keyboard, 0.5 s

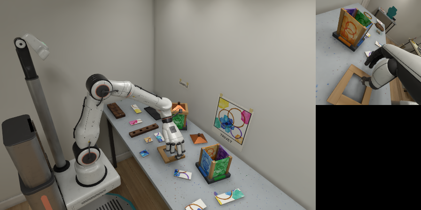R 121 836 864, 1 100 0, 41 -1 -91, 46, tips 21 33 177, 34 100 178, 9 100 178, -14 57 94, -30 55 85. Base. Camera 903, 1 51 86, 100 -2 0

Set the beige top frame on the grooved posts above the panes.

> a2 f7 e2 x1
